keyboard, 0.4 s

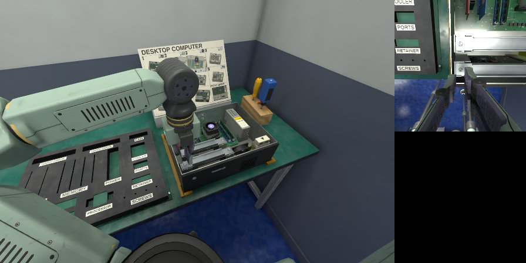R -40 385 288, 0 100 0, 93 0 36, 14. Base. Camera 512, 0 69 72, 100 0 0

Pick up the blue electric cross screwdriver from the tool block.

B 8 -16 0.2
